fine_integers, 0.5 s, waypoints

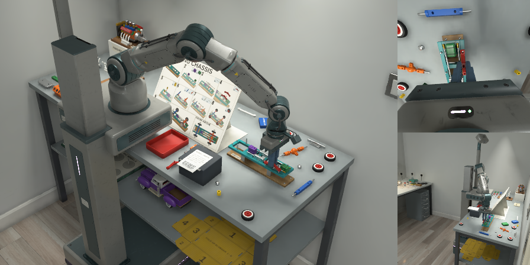R 236 -567 81, 0 0 -100, -100 2 0, 9. Base. Camera -931 -1278 1134, 61 56 -57, 68 -74 0
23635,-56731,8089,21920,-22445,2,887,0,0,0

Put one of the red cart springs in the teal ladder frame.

23628,-56645,6921,21919,-22447,-5,601,-6,0,-1
